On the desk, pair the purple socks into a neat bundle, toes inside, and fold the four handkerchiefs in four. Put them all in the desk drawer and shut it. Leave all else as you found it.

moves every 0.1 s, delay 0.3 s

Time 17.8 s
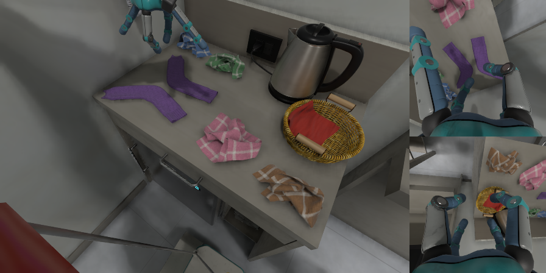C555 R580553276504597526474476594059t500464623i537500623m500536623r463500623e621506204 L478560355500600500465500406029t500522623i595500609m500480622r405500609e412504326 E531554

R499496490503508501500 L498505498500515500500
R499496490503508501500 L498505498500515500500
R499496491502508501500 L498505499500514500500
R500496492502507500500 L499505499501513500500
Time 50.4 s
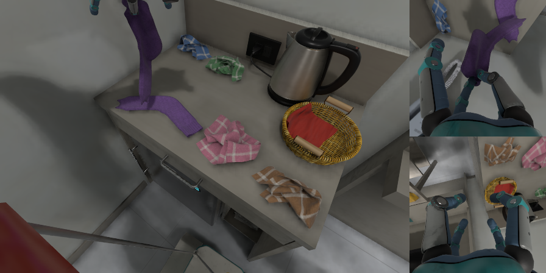C554 R579545266509594533501467594059t500464623i537500623m500536623r463500623e614515192 L462543365478582553524557422000t500504624i575500622m500492624r424500622e409517311 E531554

hold
hold
hold
hold
hold
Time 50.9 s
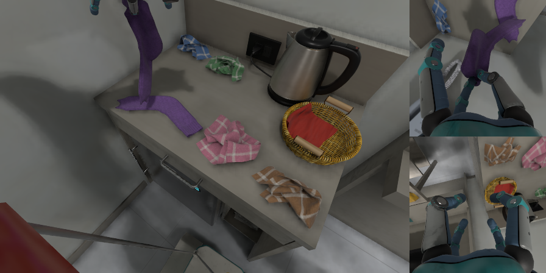C554 R579545266509594533501467594059t500464623i537500623m500536623r463500623e614515192 L462543365478582553524557421000t500504624i575500622m500492624r424500622e409517311 E531554

hold
L495499500
L491499502501499501500
L487500503501499502500
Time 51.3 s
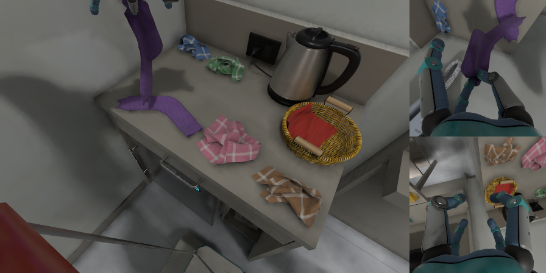C554 R579545266509594533501467594059t500464623i537500623m500536623r463500623e614515192 L462543365478582553524557421000t500504624i575500622m500492624r424500622e409517311 E531554

L483500504501498503500
L480499504501498503500
L479499505502498503500
L479500505502498503500
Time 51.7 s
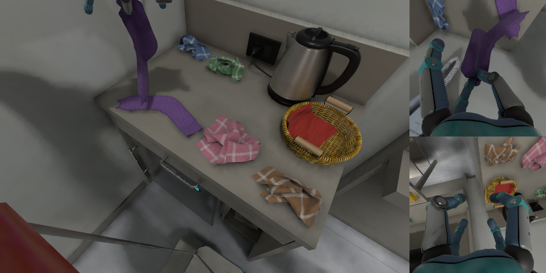C554 R579545266509594533501467594059t500464623i537500623m500536623r463500623e614515192 L458543366475581553524558422000t500504624i575500622m500492624r424500622e407517310 E531554

L479500505502498503500
L479499505502499503500e485492497
L479500505502499503500
L480500505502498503500
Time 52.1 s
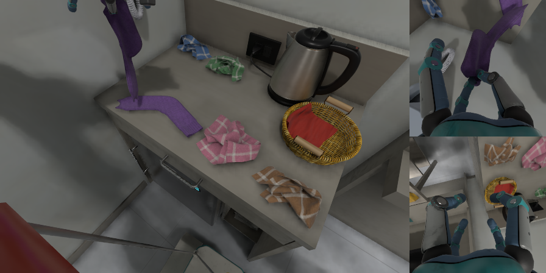C554 R579545266509594533501467594059t500464623i537500623m500536623r463500623e614515192 L449543369470578554524561425000t500504624i575500622m500492624r424500622e401515309 E531554

L482499504501498502500
L486499503501499502500
L490499502
L495499501
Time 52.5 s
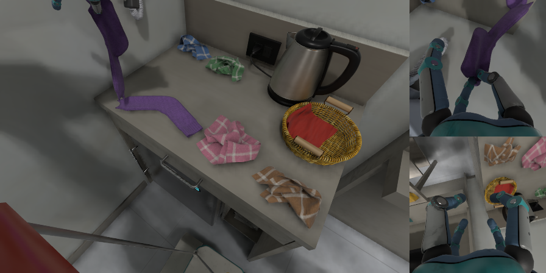C554 R579546266509594533501467594059t500464623i537500623m500536623r463500623e614515192 L441544371466576556522564427000t500504624i575500622m500492624r424500622e396512307 E531554

hold
hold
hold
hold
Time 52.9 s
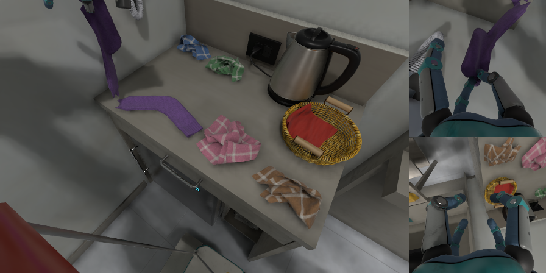C554 R579546266509594533501467594059t500464623i537500623m500536623r463500623e614515192 L436544372464575556522565427000t500504624i575500622m500492624r424500622e393511306 E531554

hold
hold
hold
hold
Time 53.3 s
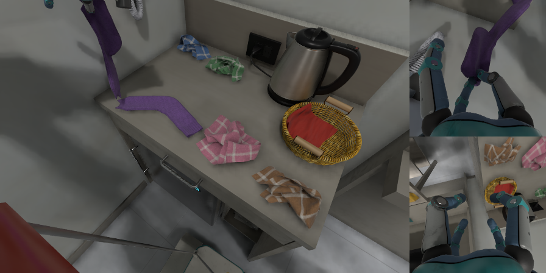C554 R579546266509594533501467594059t500464623i537500623m500536623r463500623e614515192 L436544372464575556522565427000t500504624i575500622m500492624r424500622e393511306 E531554

hold
hold
hold
hold
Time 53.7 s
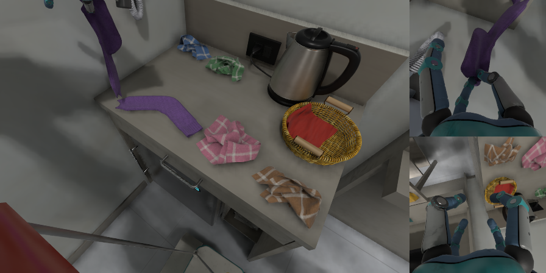C554 R579546266509594533501467594059t500464623i537500623m500536623r463500623e614515192 L436544372464575556522565427000t500504624i575500622m500492624r424500622e393511306 E531554

hold
hold
hold
hold
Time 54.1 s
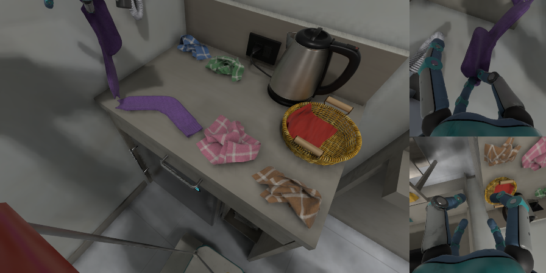C554 R579546266509594533501467594059t500464623i537500623m500536623r463500623e614515192 L436544372464575556522565427000t500504624i575500622m500492624r424500622e393511306 E531554

hold
hold
L500502500
L500505500
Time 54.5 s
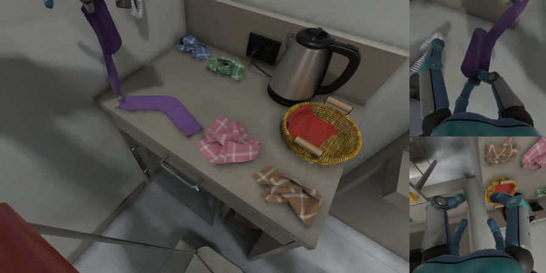C554 R579546266509594533501467594059t500464623i537500623m500536623r463500623e614515192 L436544372464575556522565427000t500504624i575500622m500492624r424500622e393511306 E531554

L501508500
L502510500
L503511500
L504512500500499500500
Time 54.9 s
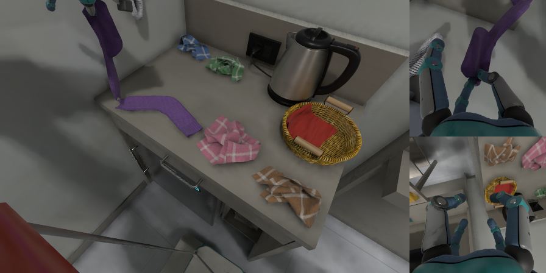C554 R579546266509594533501467594059t500464623i537500623m500536623r463500623e614515192 L437546373464575556522565427000t500504624i575500622m500492624r424500622e393512306 E531554

L505511499
L507510498501499499500
L508510497501498499500
L508510496501498500500
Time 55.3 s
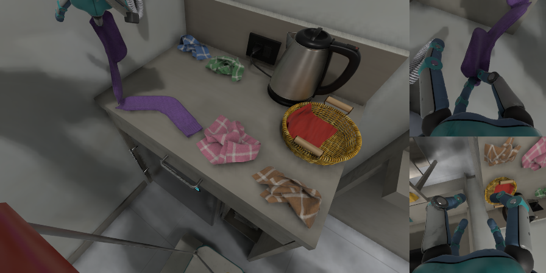C554 R579546266509594533501467594059t500464623i537500623m500536623r463500623e614515192 L438551373463575556522565427000t500504624i575500622m500492624r424500622e395514305 E531554

L509509495500498500500
L510509495500498499500
L511509495501498499500
L511509495e509505501
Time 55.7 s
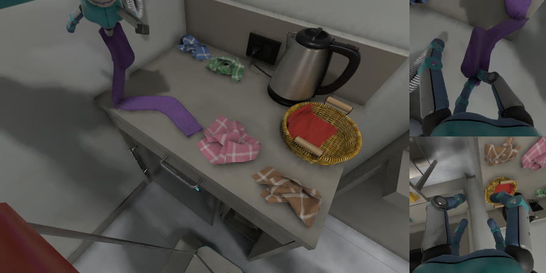C554 R579546266509594533501467594059t500464623i537500623m500536623r463500623e614515192 L442556372462574555525566429000t500504624i575500622m500492624r424500622e399517304 E531554

L510509495500498499500
L509509496500498499500
L510509496501498499500
L510509496501498498500
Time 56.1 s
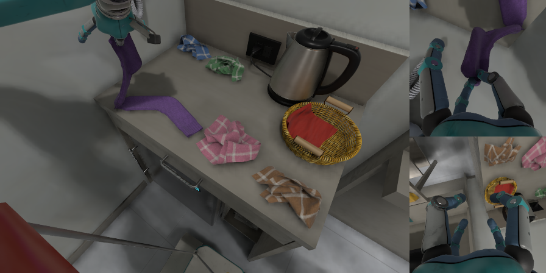C554 R579545266509594532501467594059t500464623i537500623m500536623r463500623e614515192 L447561370461574555527566430000t500504624i575500622m500492624r424500622e403520304 E531554

L510509496500497498500
L509508496500497498500
L509509496501497498500
L509509496501497498500
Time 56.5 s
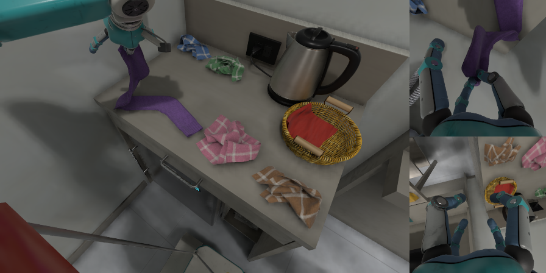C554 R579545266509594533501467594059t500464623i537500623m500536623r463500623e614515192 L451566368461575554531566431000t500504624i575500622m500492624r424500622e408523304 E531554

L510508496500497498500
L510509496500498499500
L510509495501498499500
L509509495501497498500
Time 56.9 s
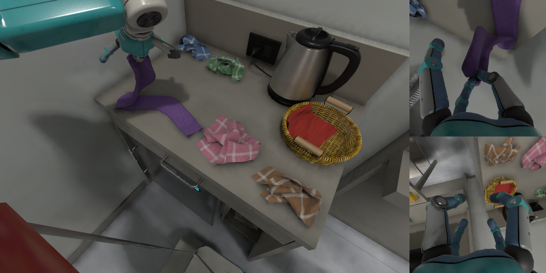C554 R579545266509594533501467594059t500464623i537500623m500536623r463500623e614515192 L455570366461575553536565434000t500504624i575500622m500492624r424500622e412526302 E531554

L509507496500497498500
L508506497500498498500
L507505498501498499500
L505504498
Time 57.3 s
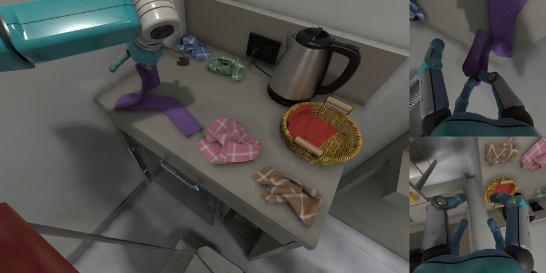C554 R579545266509594533501467594059t500464623i537500623m500536623r463500623e614515192 L460575365460576551540565435000t500504624i575500622m500492624r424500622e417528301 E531554

L502501498
hold
hold
hold
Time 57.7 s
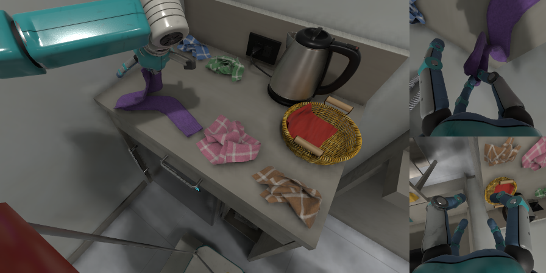C554 R579545266509594533501467594059t500464623i537500623m500536623r463500623e614515192 L463577364460576551543565437000t500504624i575500622m500492624r424500622e421530301 E531554

hold
L500499499500499499500
L502500498
L503501497500498498500
L505502496500496498500
L507503494500495497500
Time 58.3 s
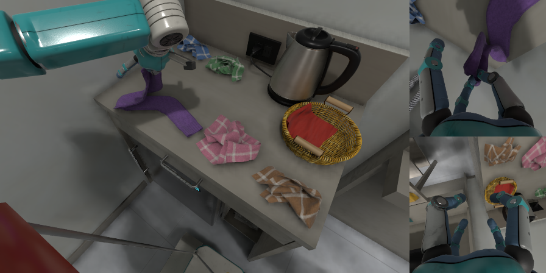C554 R579545266509594533501467594059t500464623i537500623m500536623r463500623e614515192 L462577364460576551543565437000t500504624i575500622m500492624r424500622e421530300 E531554

L508503494501495497500
L507505493501495497500e507502498
L508505493500495496500
L508505493500494496500
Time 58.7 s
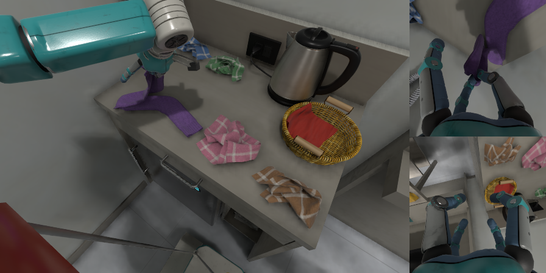C554 R579545266509594533501467594059t500464623i537500623m500536623r463500623e614515192 L465578362460578549548563439000t500504624i575500622m500492624r424500622e423531299 E531554

L508505493500494496500
L508505493501494496500
L508505493501494496500
L507505493500495497500
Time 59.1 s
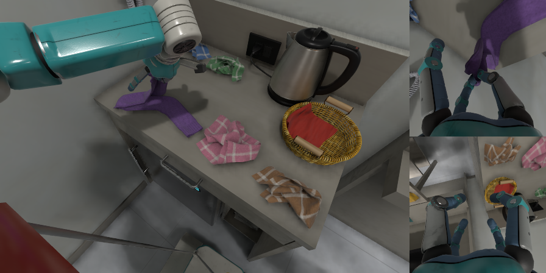C554 R579545266509594533501467594059t500464623i537500623m500536623r463500623e614515192 L468581359460580546557560444000t500504624i575500622m500492624r424500622e427532298 E531554

L507506493500495497500
L507506494500495497500
L507506493500495497500
L507505493500496497500
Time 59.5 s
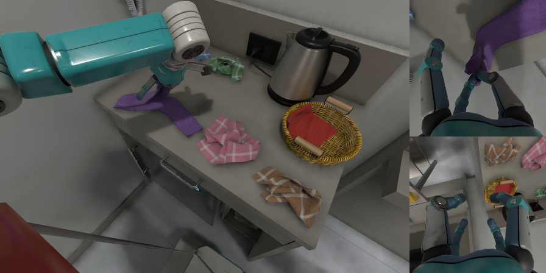C554 R579545266509594533501467594059t500464623i537500623m500536623r463500623e614515192 L472584356461581543564557450000t500504624i575500622m500492624r424500622e431534296 E531554

L507506493500496497500
L506507493499496498500
L506507493499496498500
L507506493500497498500
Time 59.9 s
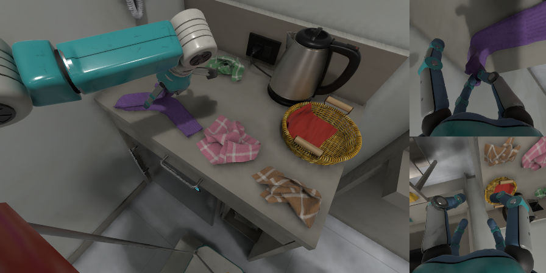C554 R579545266509594533501467594059t500464623i537500623m500536623r463500623e614515192 L475588353462583540571554455000t500504624i575500622m500492624r424500622e434535294 E531554

L506506493500496498500
L505507492499496497500
L505506493499497497500
L504506494499497498500
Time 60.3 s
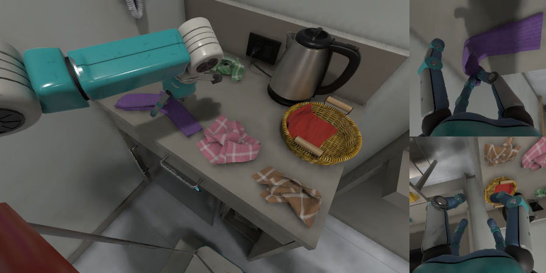C554 R579545266509594533501467594059t500464623i537500623m500536623r463500623e614515192 L478591350462585537575552458000t500504624i575500622m500492624r424500622e438536292 E531554

L503505495500497499500
L502503496500498499500
hold
L500499499
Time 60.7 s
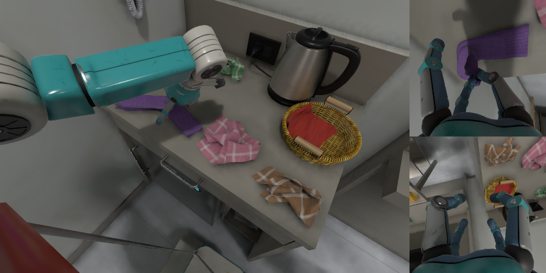C554 R579545266509594533501467594059t500464623i537500623m500536623r463500623e614515192 L480595347463587534579548462000t500504624i575500622m500492624r424500622e440536290 E531554

hold
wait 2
L501501499
L503503498500501501500
L504505497499501502500
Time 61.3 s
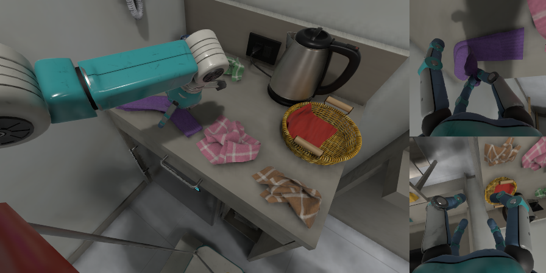C554 R579545266509594533501467594059t500464623i537500623m500536623r463500623e614515192 L481596346463587533580548463000t500504624i575500622m500492624r424500622e441537289 E531554

L505507496499501502500
L506508496499502502500
L506508496499502502500
L506509495499502502500
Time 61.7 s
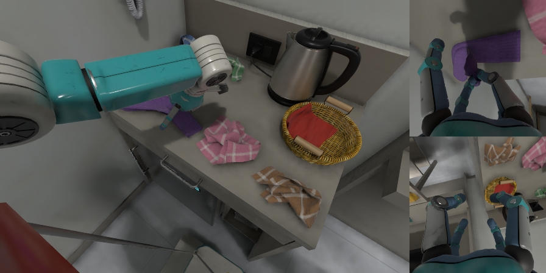C554 R579545266509594533501467594059t500464623i537500623m500536623r463500623e614515192 L482598346462587533578549462000t500504624i575500622m500492624r424500622e443536289 E531554

L506510495499502503500
L506509496499502503500
L506507496499502502500
L504505497
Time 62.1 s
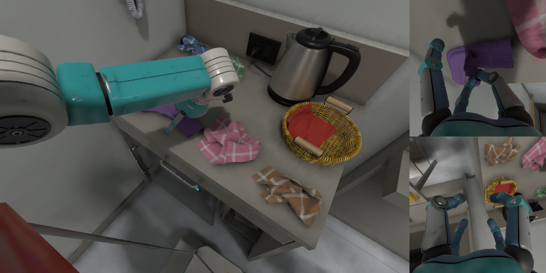C554 R579545266509594533501467594059t500464623i537500623m500536623r463500623e614515192 L485603344460586532575551459000t500504624i575500622m500492624r424500622e447536289 E531554

L502504498500501501500
L501502498
hold
hold
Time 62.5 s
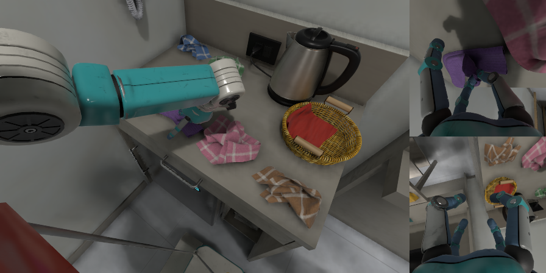C554 R579545266509594533501467594059t500464623i537500623m500536623r463500623e614515192 L487606343458585532573553457000t500504624i575500622m500492624r424500622e452535289 E531554

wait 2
Lt500474478i503500499m500536468r498500499
Lt500492491i511500494m500517486r489500494
Lt500513499i513500493m500494497r486500492
Lt500517500i515500491m500486500r486500491
Lt500518500i513500491m500483501r489500492
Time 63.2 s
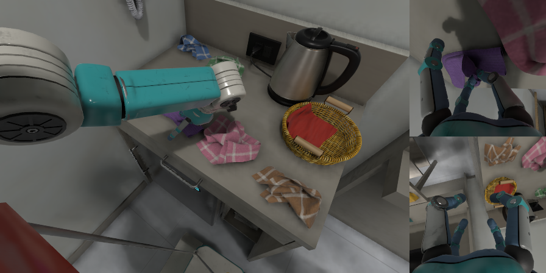C554 R579545266509594533501467594059t500464623i537500623m500536623r463500623e614515192 L488607342458585533572553456000t500504624i576500622m500492624r424500622e452535289 E531554

Lt500510500m500487502r492500493
Lt500503500m500495501
hold
hold
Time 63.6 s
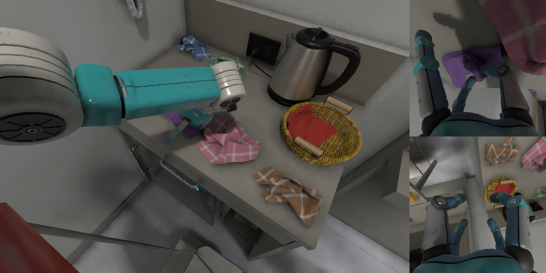C554 R579545266509594533501467594059t500464623i537500623m500536623r463500623e614515192 L488607342458585533572553456017t500516623i590500614m500486622r411500614e452535289 E531554

Lt500499500
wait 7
L502498497
L505496495
L507495493
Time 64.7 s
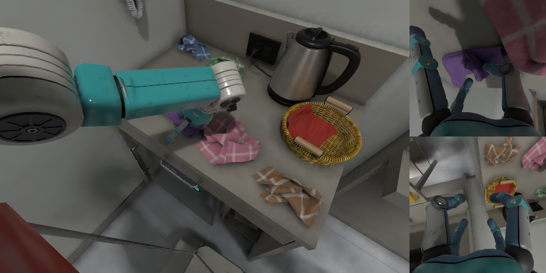C554 R579545266509594533501467594059t500464623i537500623m500536623r463500623e614515192 L488607342458585533572553456030t500522623i595500609m500478623r404500608e452535289 E531554

L507494492
L506492494498501499500e497501501
L504491496497502497500e492501502
L503489498497503496500
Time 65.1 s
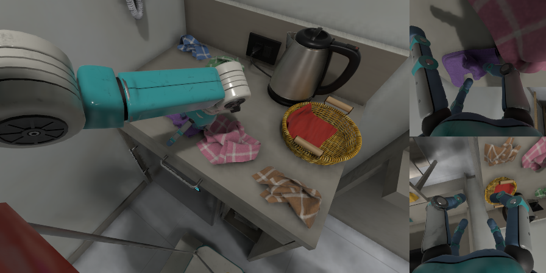C554 R579545266509594533501467594059t500464623i537500623m500536623r463500623e614515192 L490606340458585533572553456030t500522623i595500609m500478623r404500608e453535288 E531554

L502488497497504496500
L502486498496505496500
L501485499496505496500
L501483500496504496500
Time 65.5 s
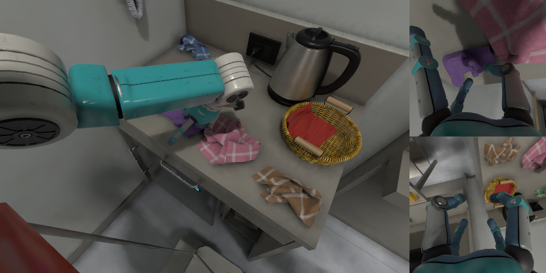C554 R579545266509594533501467594059t500464623i537500623m500536623r463500623e614515192 L492602338462587531573549452030t500522623i595500609m500478623r404500608e451535288 E531554

L502483500496504496500
L501483500497504497500
L501483501497503497500
L501486501497503497500
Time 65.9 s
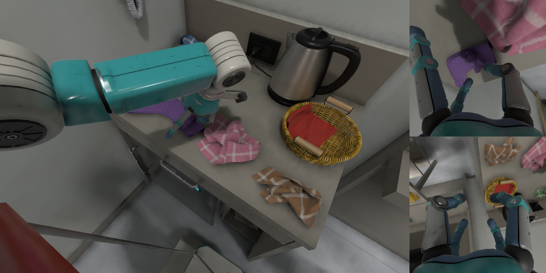C554 R579545266509594533501467594059t500464623i537500623m500536623r463500623e614515192 L493595338471592527572540443030t500522623i595500609m500478623r404500608e446536288 E531554

L500489501
L499493500499501499500
hold
hold
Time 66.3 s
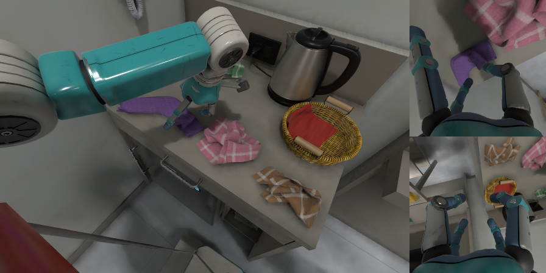C554 R579545266509594533501467594059t500464623i537500623m500536623r463500623e614515192 L494589338476594525571534438030t500522623i595500609m500478623r404500608e443536289 E531554

hold
L498499501499500498500
L495499503497500496500
L492500505494500494500
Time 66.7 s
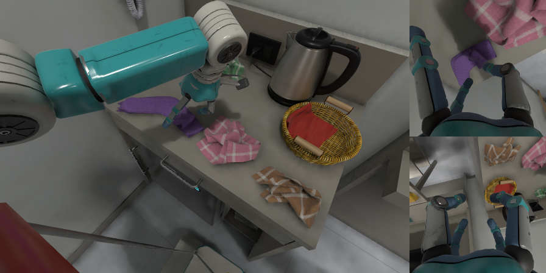C554 R579545266509594533501467594059t500464623i537500623m500536623r463500623e614515192 L494588339477594524570533437030t500522623i595500609m500478623r404500608e443536290 E531554

L490501507493500493500
L488503508492500492500
L489504507491500491500
L489506507490500490500
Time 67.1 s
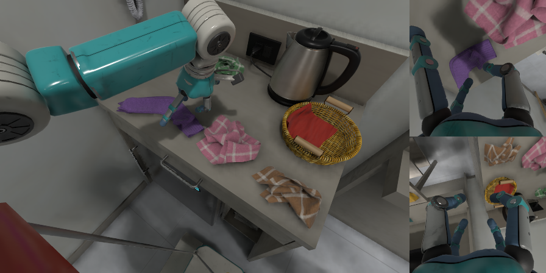C554 R579545266509594533501467594059t500464623i537500623m500536623r463500623e614515192 L492588340484597518572524435030t500522623i595500609m500478623r404500608e440536290 E531554

L489507507490500490500
L489509507491500490500
L489510507491500490500
L490510506490500491500
